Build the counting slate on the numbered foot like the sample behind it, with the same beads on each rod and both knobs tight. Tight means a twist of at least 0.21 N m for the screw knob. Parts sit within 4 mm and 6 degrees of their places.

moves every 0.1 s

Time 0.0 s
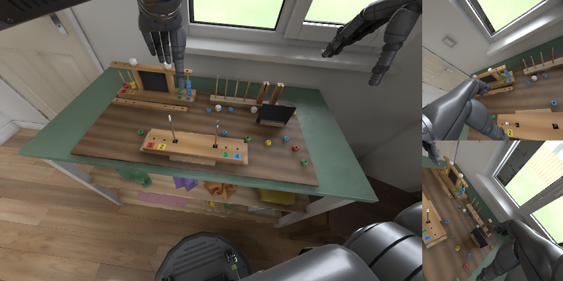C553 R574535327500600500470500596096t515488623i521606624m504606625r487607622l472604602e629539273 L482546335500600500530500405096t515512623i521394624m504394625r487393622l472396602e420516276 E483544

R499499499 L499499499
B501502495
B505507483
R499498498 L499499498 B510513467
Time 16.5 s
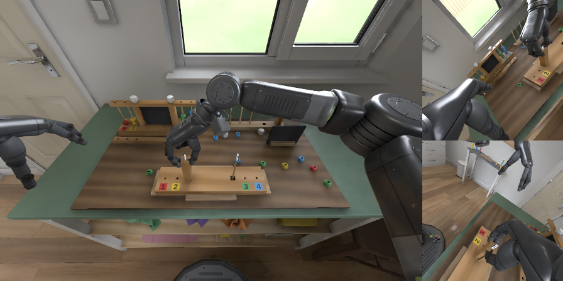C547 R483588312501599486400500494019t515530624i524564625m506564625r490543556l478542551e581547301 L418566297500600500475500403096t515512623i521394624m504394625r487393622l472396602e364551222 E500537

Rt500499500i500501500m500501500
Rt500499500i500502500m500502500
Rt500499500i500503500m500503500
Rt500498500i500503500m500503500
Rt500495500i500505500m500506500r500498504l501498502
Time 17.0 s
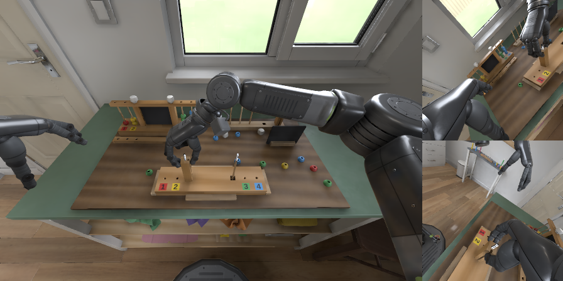C547 R483588312501599486400500494025t514527624i524567625m506567626r490543556l478542551e581547301 L418566297500600500475500403096t515512623i521394624m504394625r487393622l472396602e364551222 E500537

R501498499r500499503l500499503
Rt501496500r500498507l501498506
Rm500501500r500500504l500499504
Rr500500504
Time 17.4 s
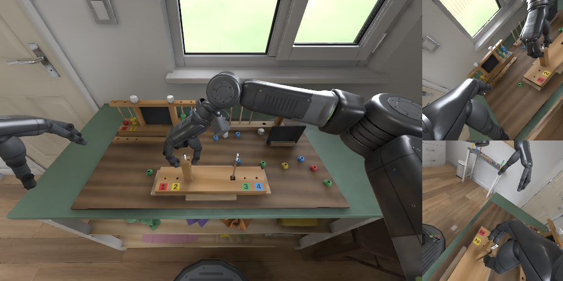C547 R483587312501599486400500494034t515523624i524571625m506572626r490541562l478540556e581547301 L418566297500600500475500403096t515512623i521394624m504394625r487393622l472396602e364551222 E500537

Rr500500502l500500502
Rr500500502
R501498499
R501492499r500499501l501500501
R501482499r500499501
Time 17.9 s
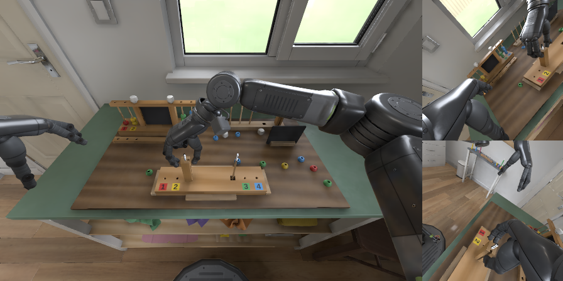C547 R483586312501599486400500494034t515522624i524571625m506572626r490541564l478540558e581546301 L418566297500600500475500403096t515512623i521394624m504394625r487393622l472396602e364551222 E500537

R505471502501500500500e500484498
R513463508503500500500r500499501l500499501e506479495
R524463516505500500500
R536468524507500500500
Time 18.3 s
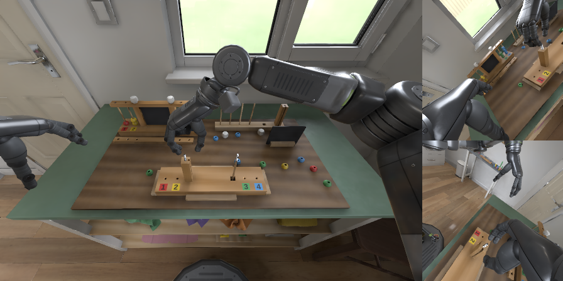C546 R487574315501600490400500494034t515522624i524571625m506572626r490540566l479539559e583540300 L418567298500600500475500403096t515512623i521394624m504394625r487393622l472396602e364551222 E500537

R544477529507501500500
R547483532507501501500
R547488533507501501500e524500489
R547491533507500500500e522501489
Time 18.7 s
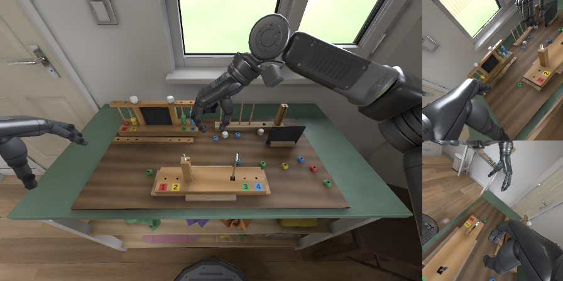C546 R504567328500600500400500496034t515522624i524571625m506572626r490540566l478539559e593539295 L418567298500600500475500403096t515512623i521394624m504394625r487393622l472396602e363551222 E500537

R548493534507501500500e519500490
R549496534507501500500
R549498534507501500500
R548499533507500500500
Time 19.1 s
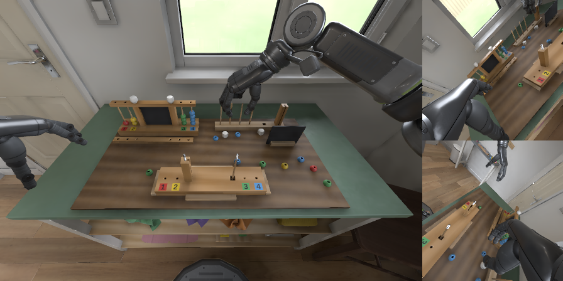C547 R523565342499600509400500497034t515522624i524571625m506572626r490540566l478539559e600541291 L417567297500600500475500403096t515512623i521394624m504394625r487393622l472396602e363551221 E500537

R548500534507500500500
R548502533507501500500e510502493
R548503533507501500500
R548504533508501499500
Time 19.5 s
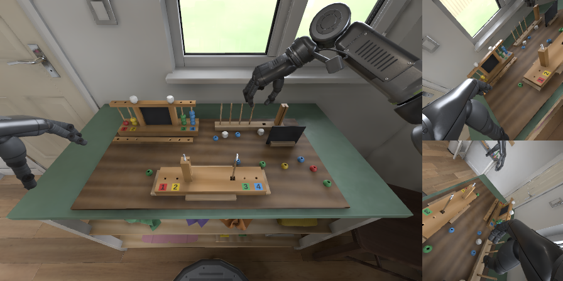C547 R542566356499598518400499497034t515522624i524571625m506572626r490540566l478539559e604542289 L417567297500600500475500403096t515512623i521394624m504394625r487393622l472396602e363551221 E500537

R548507533507501499500
R548508533507501500500
R547509533507501500500
R547512533508501500500
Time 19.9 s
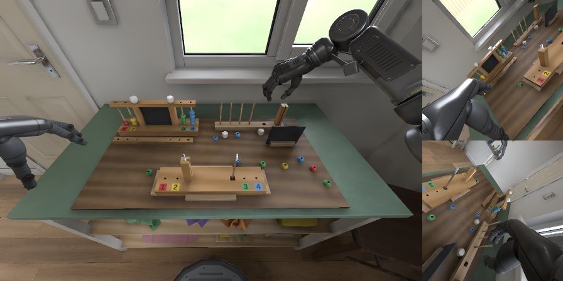C547 R558569368499597526400500498034t515522624i524571625m506572626r490540566l478539559e603545290 L417567297500600500475500403096t515512623i521394624m504394625r487393622l472396602e363551221 E500537

R543515531508501500500
R540521528507500499500
R531524521505500499500
R518524512504500499500
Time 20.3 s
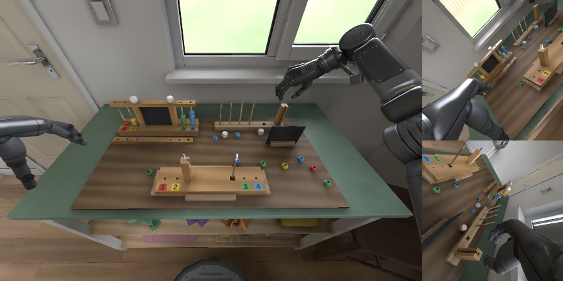C547 R576577382499594535400500499034t515522624i524571625m506572626r490540566l478539559e597547294 L417567297500600500475500403096t515512623i521394624m504394625r487393622l472396602e363551221 E500537

R507519504
R502510500
hold
hold
